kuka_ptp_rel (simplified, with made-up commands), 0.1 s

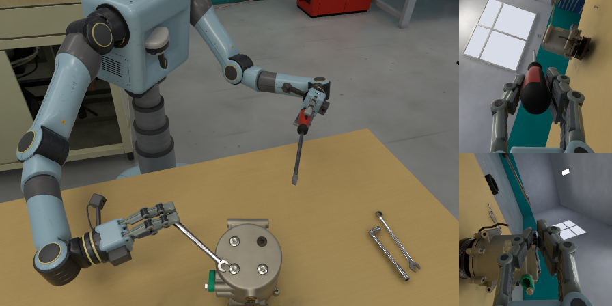R joints 27 60 50 153 -85 12, 527 -558 238, 62 77 15, 10 -27 96, 5. L joints 48 -11 57 88 -76 23, 637 -85 212, 11 -98 15, -22 -17 -96, 30. Torso joints 329. Camera 851 -938 824, -35 67 -65, 88 47 1

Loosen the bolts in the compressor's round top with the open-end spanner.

R: PTP_REL {A1 -1.58, A2 1.31, A3 2.30, A4 0.64, A5 2.62, A6 1.06}
R: GRIP(0.0)
L: PTP_REL {A1 0.18, A2 0.03, A3 -0.43, A4 0.09, A5 0.02, A6 -0.20}
L: GRIP(1.0)
